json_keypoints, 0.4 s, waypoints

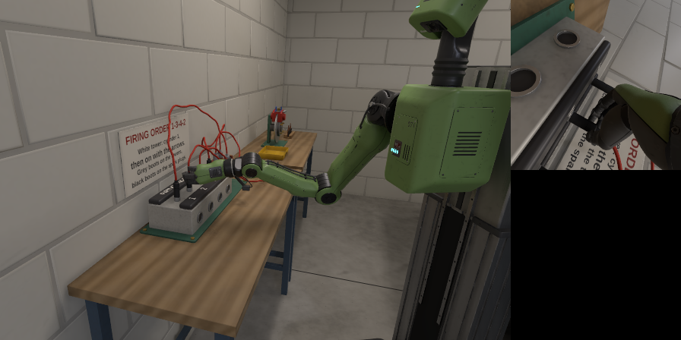R 652 -368 154, 65 -73 -18, 74 67 -5, 12, tips 17 33 124, 25 62 127, 6 57 125, -10 41 60. Base. Camera 578 659 516, -14 -94 -32, -99 14 3
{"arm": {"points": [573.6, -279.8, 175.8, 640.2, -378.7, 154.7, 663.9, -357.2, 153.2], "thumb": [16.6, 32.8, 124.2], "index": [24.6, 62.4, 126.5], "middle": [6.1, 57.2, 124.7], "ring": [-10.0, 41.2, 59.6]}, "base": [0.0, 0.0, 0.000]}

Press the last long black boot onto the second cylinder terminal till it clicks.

{"arm": {"points": [573.7, -279.7, 178.0, 634.1, -384.4, 157.8, 670.9, -350.9, 155.6], "thumb": [14.6, 24.1, 124.3], "index": [23.7, 69.5, 125.1], "middle": [6.2, 68.8, 125.0], "ring": [-10.0, 40.3, 64.9]}}
